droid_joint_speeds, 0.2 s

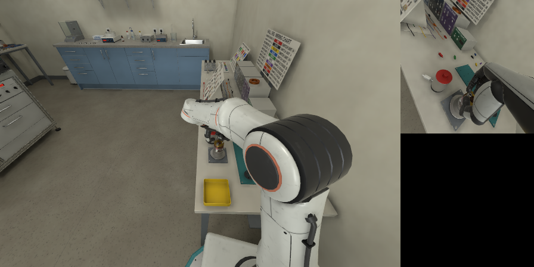R joints -36 17 101 -66 77 84, 594 217 110, 3 -3 -100, 66 -75 4, 4, tips 25 48 154, 25 85 156, 9 62 106, -14 57 94, -30 55 85. Torso joints 459. Camera 23 176 682, 72 17 -68, 23 -97 0

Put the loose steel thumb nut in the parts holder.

[0.01, -0.06, 0.08, 0.00, -0.02, 0.02, 0.96, 0.000, 0.000, 0.000, 0.004, 0.006, 0.003, 0.000, 0.000, 0.000, 0.000, 0.000, 0.000, 0.000, 0.000, 0.000, 0.000]
